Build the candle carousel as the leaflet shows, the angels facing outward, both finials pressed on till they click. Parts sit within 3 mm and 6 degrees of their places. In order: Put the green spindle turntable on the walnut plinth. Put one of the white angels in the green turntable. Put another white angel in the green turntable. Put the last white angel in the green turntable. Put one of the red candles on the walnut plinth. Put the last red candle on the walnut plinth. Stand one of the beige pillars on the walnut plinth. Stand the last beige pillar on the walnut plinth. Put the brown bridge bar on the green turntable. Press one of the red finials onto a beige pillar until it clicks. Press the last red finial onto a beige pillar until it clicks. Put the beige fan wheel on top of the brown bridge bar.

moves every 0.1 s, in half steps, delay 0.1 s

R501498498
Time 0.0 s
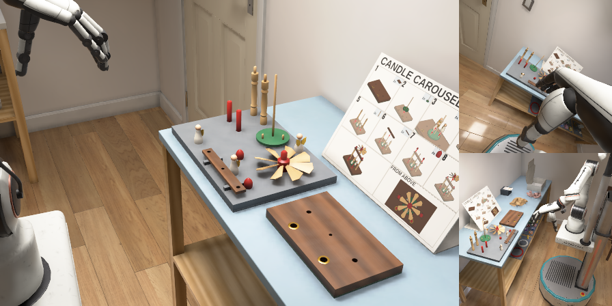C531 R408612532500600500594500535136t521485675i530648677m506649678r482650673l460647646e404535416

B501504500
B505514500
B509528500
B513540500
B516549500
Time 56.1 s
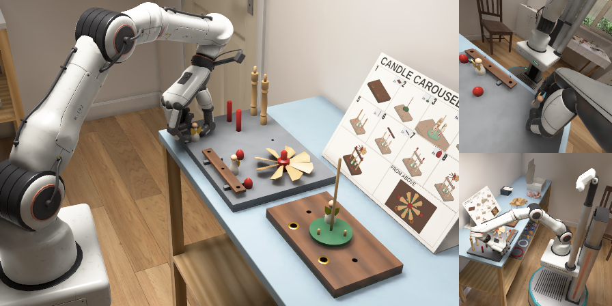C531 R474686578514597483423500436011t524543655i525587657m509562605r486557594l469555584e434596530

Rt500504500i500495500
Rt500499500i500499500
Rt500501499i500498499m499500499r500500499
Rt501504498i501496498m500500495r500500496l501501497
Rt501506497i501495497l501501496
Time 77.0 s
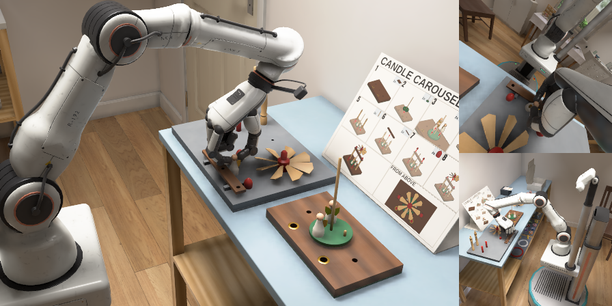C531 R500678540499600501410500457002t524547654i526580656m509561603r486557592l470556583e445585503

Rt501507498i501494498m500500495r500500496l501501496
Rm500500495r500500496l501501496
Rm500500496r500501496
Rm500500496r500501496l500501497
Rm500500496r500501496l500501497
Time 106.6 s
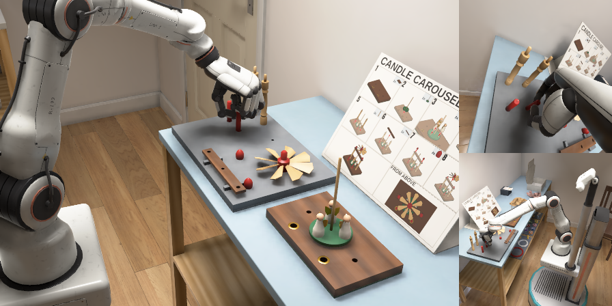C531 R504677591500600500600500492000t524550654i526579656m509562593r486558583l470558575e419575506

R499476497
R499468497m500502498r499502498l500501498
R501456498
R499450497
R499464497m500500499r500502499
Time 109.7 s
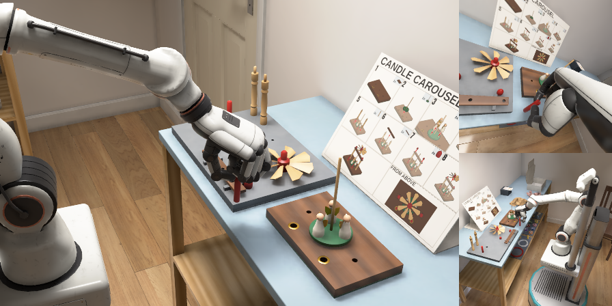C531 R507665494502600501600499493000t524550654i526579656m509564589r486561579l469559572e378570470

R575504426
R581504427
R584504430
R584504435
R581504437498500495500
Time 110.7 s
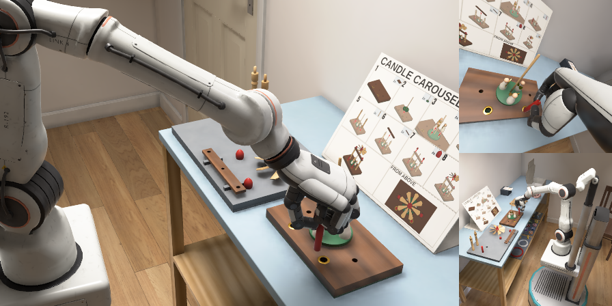C531 R545668462503600501600497493000t524550654i526579656m509564589r486561579l469559572e415568472

R505512498
hold
R499498502
hold
hold
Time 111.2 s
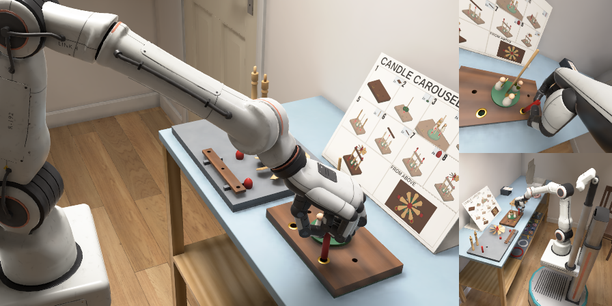C531 R546671461504600500600496493000t524550654i526579656m509564589r486561579l469559572e416569472

hold
R499500502
R498500504
hold
hold
hold
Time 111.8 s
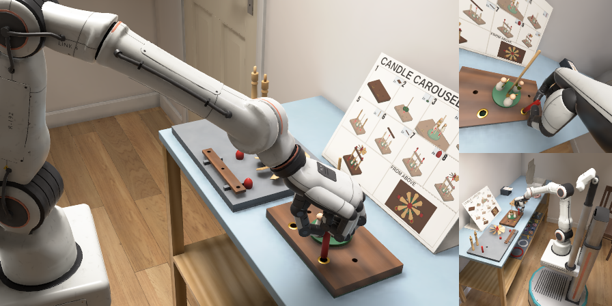C531 R546671462504600500600496493000t524550654i526579656m509564589r486561579l469559572e416569472

R499502497
R499504497
R498506499
R498506499
R500506500
R500506500t502508498i502492495
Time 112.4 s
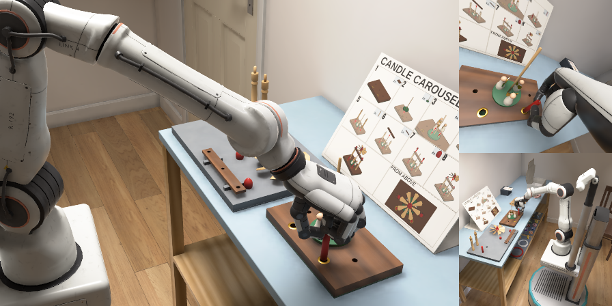C531 R546673461504600500600496493000t524550654i526579656m509564589r486561579l469559572e416569471

R498506499
R498506499
hold
R499500502
hold
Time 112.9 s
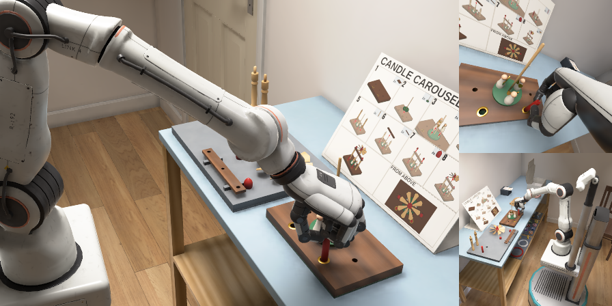C531 R546674461504600500600496493000t525550654i527579656m509564589r486561579l469559572e417569471

hold
R498504499
R498508499
R498510499
R498510499
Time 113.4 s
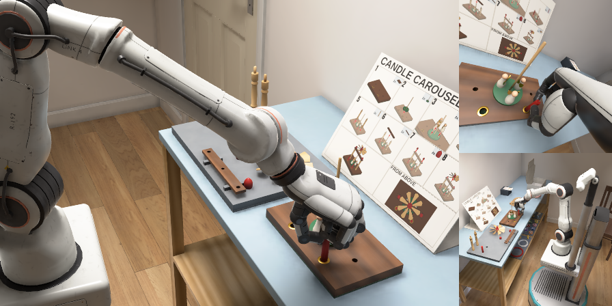C531 R546676461504600500600496493000t525550654i527579656m509564589r486561579l469559572e418569471

R498510499
R499510502
hold
R498502499
R498502499
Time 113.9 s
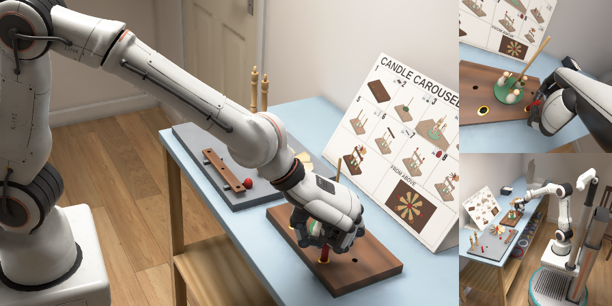C531 R546678461504600500600496493000t525550654i527579656m509564589r486561579l469559572e419569471

hold
Rt501506498i501494497
Rt500502499i500498499
Rt500499500i500501500
Rt500499500i500501500
Rt500498500i500502500
Rt500498500i500502500
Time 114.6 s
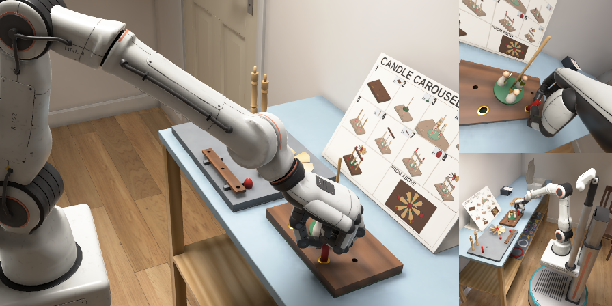C531 R546678461504600500600496493003t524548654i526581656m509564589r486561579l469559572e419569471

Rt500494501i499507500m500499503r500499502l500499502
Rt501495500i499507500m500499508
Rt500498500i499505500m500497510r500497508l501497507
Rm500499510r500498506l501499504
Rm499500508r500496506l501498508
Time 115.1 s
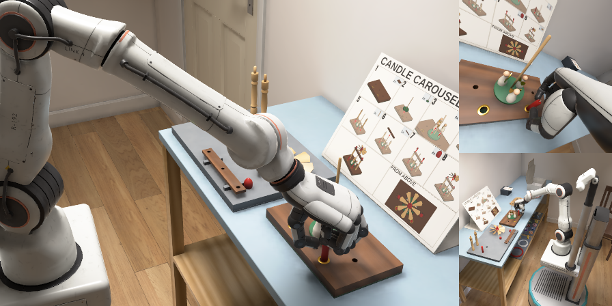C531 R546678461504600500600496493011t524543654i525589656m509561598r486558585l469557577e419569471

Rr500498505
Rl501498504
Rm500500501r500500503l501500502
Rm500500501r500501502
R498496499t500499500i499501500r500501502
R498480499
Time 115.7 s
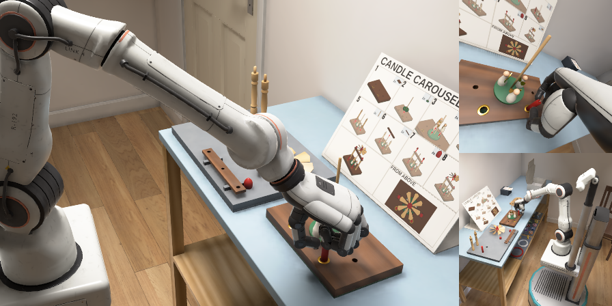C531 R546678461504600500600496493011t524544654i525590656m509561605r486556593l470555584e419569471

R495462502
R477452516500502500500t500499500
R457454533500504500500
R436468550500506500500
R422486562501506503500
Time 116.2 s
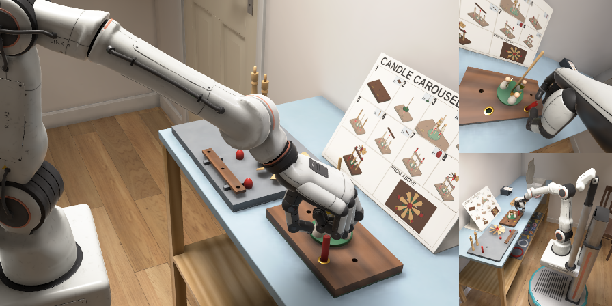C531 R540668466504600500599496491012t524542654i524591657m509561605r486557593l470555584e405567473

R414496569501506503500
R414498571501508503500
R417498572501508503500
R418500575500508504500
R421500579500508504500
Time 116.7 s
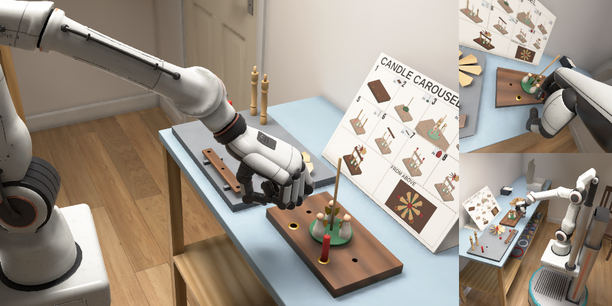C531 R517667485505600500598495483013t524542654i524591657m509561605r486557593l470555584e383568471

R426500583500506504500
R432500583502506505500
R434500589502508505500
R440498594502508505500
R448500597502506505500
